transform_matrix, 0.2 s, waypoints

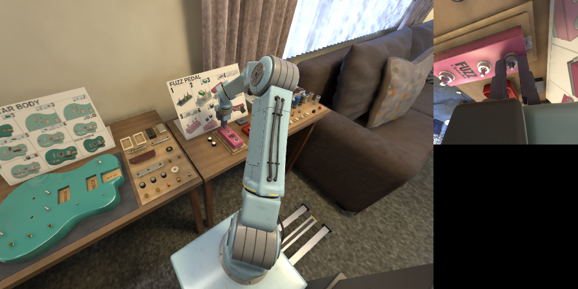R 554 -253 869, 0 1 -100, 100 -9 0, 15. Camera 7 142 1448, 58 -37 -73, -54 -84 0
matrix: 0.091 0.996 0.000 0.554 0.996 -0.091 0.009 -0.253 0.009 0.000 -1.000 0.869; gripper: 0.015

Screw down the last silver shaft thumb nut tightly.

matrix: 0.543 0.840 -0.007 0.554 0.840 -0.543 0.008 -0.250 0.003 -0.011 -1.000 0.869; gripper: 0.000
